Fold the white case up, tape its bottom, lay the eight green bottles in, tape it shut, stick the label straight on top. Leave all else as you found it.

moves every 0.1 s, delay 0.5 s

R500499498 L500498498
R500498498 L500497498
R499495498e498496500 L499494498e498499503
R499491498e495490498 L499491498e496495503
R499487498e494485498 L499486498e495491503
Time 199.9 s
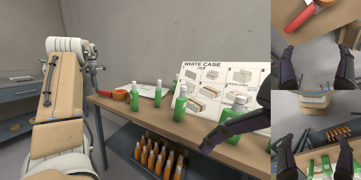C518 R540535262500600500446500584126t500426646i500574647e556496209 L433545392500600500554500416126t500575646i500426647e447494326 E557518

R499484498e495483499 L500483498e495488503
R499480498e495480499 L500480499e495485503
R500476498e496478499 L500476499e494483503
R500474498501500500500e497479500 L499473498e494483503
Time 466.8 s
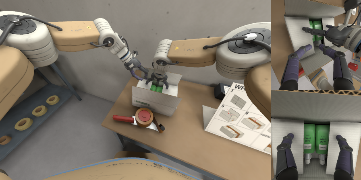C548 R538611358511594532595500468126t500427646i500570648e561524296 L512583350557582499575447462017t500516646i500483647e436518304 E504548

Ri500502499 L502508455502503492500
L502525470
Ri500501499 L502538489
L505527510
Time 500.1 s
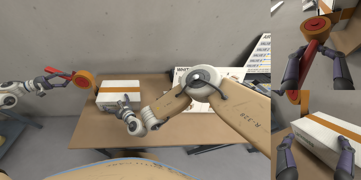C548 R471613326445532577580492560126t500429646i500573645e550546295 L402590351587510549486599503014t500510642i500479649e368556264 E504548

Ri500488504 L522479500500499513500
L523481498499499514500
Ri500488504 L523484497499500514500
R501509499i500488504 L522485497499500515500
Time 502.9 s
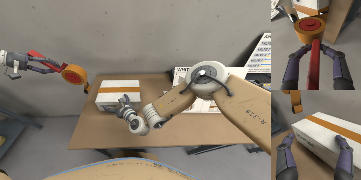C548 R472608325443534575580499561121t500429646i500566648e554543295 L400568342562563547431572496015t500517646i500485645e362530253 E504548

R515487507492505510500e519493503 L515521466485490492500
R515491514490506512500e526501502 L517523468485490492500
R515490515490506513500e531507500 L519522470485490491500
R515490514489507512500e531514500 L520522472486490491500
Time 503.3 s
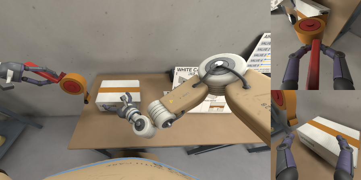C548 R478598318443535575580501560125t500429646i500570647e562539297 L403575327561567543438574473015t500517646i500485645e359538243 E504548

R515489513489507512500e531518497 L521522473486490491500
R516489512490507512500 L521521476487490491500
R517489512490507511500 L521521478487490491500
R518488512490508511500 L523520480487490491500
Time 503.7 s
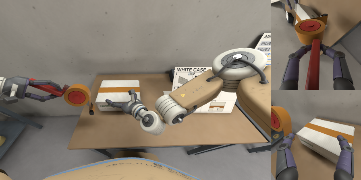C548 R483593323444535575582521553126t500429646i500571647e572538298 L410585315562569537452571448015t500517646i500485645e359546235 E504548

R518489511490508511500 L523518482487490491500
R518489510490509511500 L521515485487489491500
R519489510490509511500 L520514486487489491500i500545465
R519488510490510510500 L521513488488490491500e499495500
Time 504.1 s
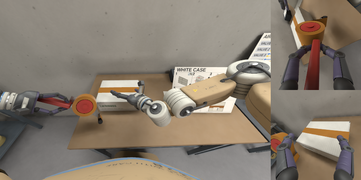C548 R489589328445538574582542539126t500429646i500571647e585546296 L419595305565568534470564429015t500517646i500485645e360552228 E504548

R520488510490510510500 L524513488488490490500t500468482e497487504
R520488509491510510500 L524512490487489491500e497487510
R520488508491510510500e505499499 L525510491487489491500e497488513
R521488508491511511500e503496498 L525508493488490491500e498488518
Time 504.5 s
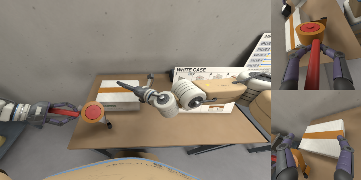C548 R497585333448541575577560521126t500429646i500571647e592551294 L427603299568567531489550414015t500517646i500485645e361554225 E504548

R522489507491512511500e503493500 L525507493488490491500e498488523
R521488506492512510500 L525504495488489491500e499488527
R521487506492512510500 L525503496487489491500
R521487505492512510500e504480501 L525502498487490491500
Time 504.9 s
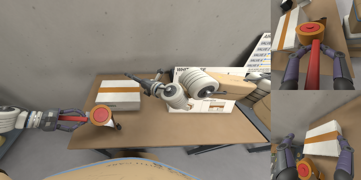C548 R505580338452544576569572502126t500429646i500571647e595551293 L438609295571564529508533406015t500517646i500485645e359549229 E504548

R521488504492512510500e506475501 L523503499489491492500
R522487504493512510500e508472498 L515512499494494494500e505501529
R522487504493512510500e509473497 L505521499e506508521
R522487503493512510500e508473495 L500526499e506511517
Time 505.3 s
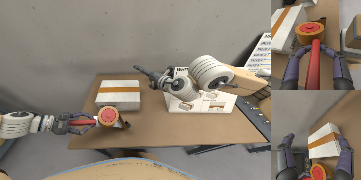C548 R514576341458546578555581482126t500429646i500571647e598547293 L448612293574561528526512404015t500517646i500485645e359544240 E504548

R521487502494512510500e508474494 L500525498t500468482i500545466e506513515
R522488501494512510500e508475493 L500520498e504511510
R523487501494513510500e508476492 L499514498e503509505
R523487500495513511500e507476491 L498511498e503507504
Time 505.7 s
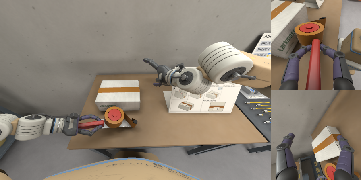C548 R523571343465549580538585465126t500429646i500571647e601536292 L454618293576559528535499406015t500517646i500485645e360543252 E504548

R521488500495512510500e507479491 L498510498e502506503
R518490500496510508500e505483492 L499509498e502506502
R513492499497508506500e503487494 L499506498500500501500e502504502
R507496498 Le501502501
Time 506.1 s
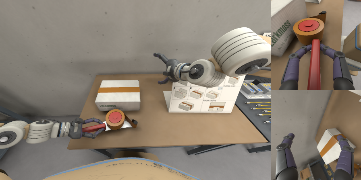C548 R532567345471551581518586452126t500429646i500571647e605526289 L454628293576558528535499406015t500516646i500485645e362548256 E504548

L500499499501500501500
hold
R501499499
L501499499500500501500
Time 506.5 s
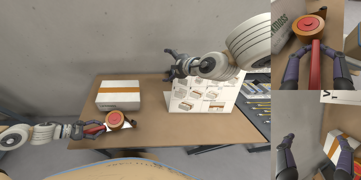C548 R539563345477552582499584446126t500429646i500571647e607518285 L453632292577558528535499406015t500517646i500485645e363551257 E504548

Lt500467481i500544467
L501498499
hold
hold
hold
